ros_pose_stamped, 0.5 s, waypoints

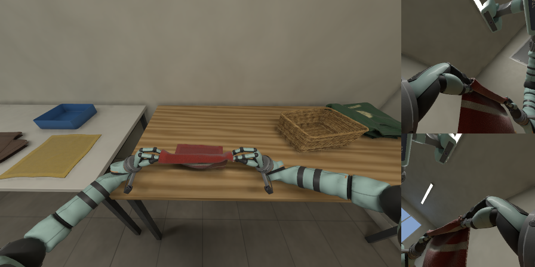R 465 -110 200, 1 100 0, -4 0 100, 0, tips 12 35 105, 18 40 105, 3 42 106. L 466 124 199, 0 -100 0, 4 0 -100, 0, tips 10 -41 104, 19 -40 105, 3 -39 104. Base. Head 0 30. Camera 171 0 545, 77 0 -64, 0 -100 0
right_pose: {position: {x: 0.4648, y: -0.1101, z: 0.1997}, orientation: {x: -0.011, y: 0.708, z: 0.706, w: 0.015}}
right_gripper: {position: 0.0000}
right_thumb: {thumb_x: 0.0116, thumb_y: 0.0351, thumb_z: 0.1054}
right_index: {index_x: 0.0184, index_y: 0.0398, index_z: 0.1047}
right_middle: {middle_x: 0.0030, middle_y: 0.0418, middle_z: 0.1059}
left_pose: {position: {x: 0.4656, y: 0.1243, z: 0.1992}, orientation: {x: 0.015, y: 0.708, z: -0.706, w: 0.015}}
left_gripper: {position: 0.0000}
left_thumb: {thumb_x: 0.0101, thumb_y: -0.0406, thumb_z: 0.1037}
left_index: {index_x: 0.0186, index_y: -0.0402, index_z: 0.1048}
left_middle: {middle_x: 0.0031, middle_y: -0.0391, middle_z: 0.1042}
base: {forward: 0.0000, left: 0.0000, turn_left: 0.000}
head: {pan: -0.001, tilt: 0.523}

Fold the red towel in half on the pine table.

right_pose: {position: {x: 0.4664, y: -0.1113, z: 0.1995}, orientation: {x: -0.059, y: 0.705, z: 0.704, w: 0.063}}
right_gripper: {position: 0.0001}
right_thumb: {thumb_x: 0.0180, thumb_y: 0.0738, thumb_z: 0.0827}
right_index: {index_x: 0.0141, index_y: 0.0168, index_z: 0.0913}
right_middle: {middle_x: 0.0046, middle_y: 0.0281, middle_z: 0.0980}
left_pose: {position: {x: 0.4668, y: 0.1247, z: 0.1997}, orientation: {x: 0.063, y: 0.705, z: -0.704, w: 0.064}}
left_thumb: {thumb_x: 0.0172, thumb_y: -0.0726, thumb_z: 0.0839}
left_index: {index_x: 0.0139, index_y: -0.0166, index_z: 0.0907}
left_middle: {middle_x: 0.0048, middle_y: -0.0297, middle_z: 0.0982}
base: {forward: -0.0002, left: 0.0000, turn_left: 0.000}
head: {pan: -0.001, tilt: 0.525}
